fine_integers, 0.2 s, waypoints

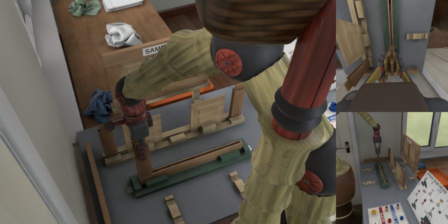R 468 269 999, -1 0 -100, -100 -7 1, 18. Camera -162 338 1841, 67 -18 -72, -29 -95 -4
46764,26920,99936,22893,-21407,-37,1813

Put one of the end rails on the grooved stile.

46851,26936,99867,22887,-21402,-43,4130
